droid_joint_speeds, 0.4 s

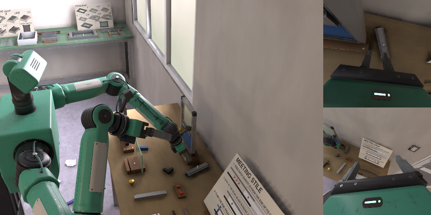R joints 75 73 -17 128 -95 94 11, 472 -370 635, 83 17 -54, 41 -84 36, 110. L joints 86 25 -120 73 67 -38 66, 777 162 83, 49 -8 -87, -4 -100 7, 32. Torso joints 777. Base. Camera 259 -1249 1253, 22 84 -50, 97 -26 -1

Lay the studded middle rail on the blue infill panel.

[0.01, -0.01, 0.00, 0.00, 0.00, 0.01, 0.00, 0.00, 0.08, -0.13, -0.18, -0.05, -0.11, 0.13, -0.06, 0.71, -0.001, 0.000, 0.000, 0.000]
